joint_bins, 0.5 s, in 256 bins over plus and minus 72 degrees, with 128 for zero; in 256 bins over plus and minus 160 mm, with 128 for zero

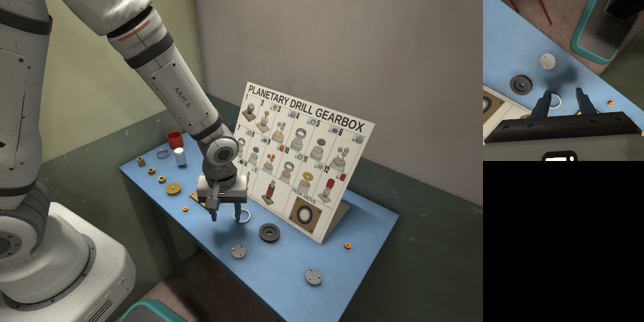R joints 36 23 133 1 23 -65, 365 -219 75, 1 0 -100, -48 88 0, 49. Torso joints 518. Base. Camera 35 -482 593, 66 42 -63, 51 -86 -3

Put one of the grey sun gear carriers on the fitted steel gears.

144 136 126 128 122 112 113 128 128 128 128
